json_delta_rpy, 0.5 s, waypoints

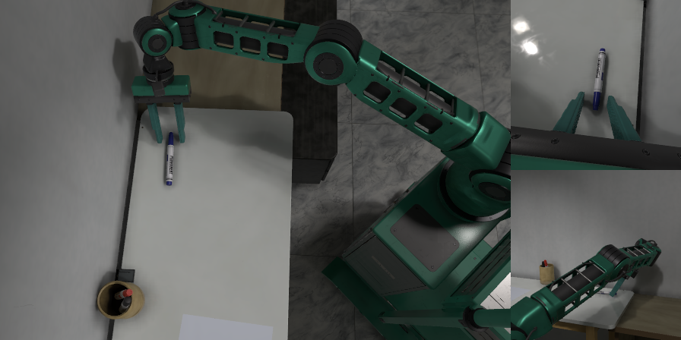R 866 423 18, -39 34 -86, 66 75 0, 46. Camera 398 538 1112, 23 -19 -96, -67 -74 -1

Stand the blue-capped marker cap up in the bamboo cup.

{"arm": {"position": {"x": 0.3, "y": 0.3, "z": -0.2}, "rotation": {"roll": -0.2, "pitch": 0.0, "yaw": 0.2}, "grip": 0.00}}
